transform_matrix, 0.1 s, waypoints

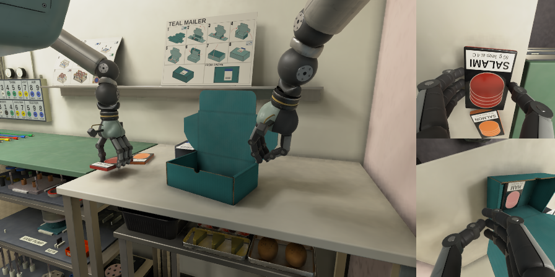R 522 -244 141, 25 35 -91, -9 94 34, 0, tips 0 -9 145, 23 3 146, 0 6 147, -23 2 146. L 437 292 52, 0 0 -100, -18 98 0, 79, tips 0 51 145, 23 -45 147, 0 -45 147, -23 -45 147. Base. Camera -60 -472 315, 80 56 -21, 57 -82 0
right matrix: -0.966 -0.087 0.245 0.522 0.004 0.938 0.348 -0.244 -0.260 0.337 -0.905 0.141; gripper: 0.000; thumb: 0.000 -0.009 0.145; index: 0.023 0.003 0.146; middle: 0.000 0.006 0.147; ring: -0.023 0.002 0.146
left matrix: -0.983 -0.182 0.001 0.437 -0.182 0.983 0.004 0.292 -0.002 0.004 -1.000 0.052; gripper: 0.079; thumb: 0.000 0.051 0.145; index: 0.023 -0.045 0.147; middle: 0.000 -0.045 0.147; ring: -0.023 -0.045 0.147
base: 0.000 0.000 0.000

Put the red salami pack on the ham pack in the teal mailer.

right matrix: -0.966 -0.086 0.244 0.522 0.002 0.940 0.340 -0.244 -0.259 0.329 -0.908 0.141; gripper: 0.001; thumb: 0.000 -0.006 0.143; index: 0.023 0.002 0.146; middle: 0.000 0.002 0.146
left matrix: -0.984 -0.178 0.002 0.437 -0.178 0.984 0.001 0.292 -0.003 0.001 -1.000 0.092; gripper: 0.065; thumb: 0.000 0.041 0.145; index: 0.023 -0.038 0.146; middle: 0.000 -0.039 0.147; ring: -0.023 -0.039 0.147
base: 0.000 0.000 -0.001
